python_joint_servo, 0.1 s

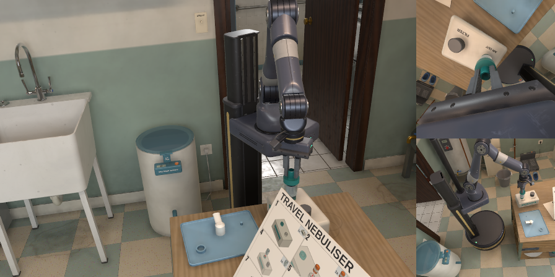R joints 32 34 88 0 57 -153, 439 -239 172, 0 0 -100, -86 -50 0, 21. Torso joints 530. Base. Camera 1190 -926 834, -78 42 -47, 51 86 -7
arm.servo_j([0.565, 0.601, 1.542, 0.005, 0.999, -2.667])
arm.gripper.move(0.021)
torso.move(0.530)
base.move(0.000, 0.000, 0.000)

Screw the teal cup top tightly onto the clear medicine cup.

arm.servo_j([0.566, 0.607, 1.548, 0.005, 0.986, -2.668])
arm.gripper.move(0.000)
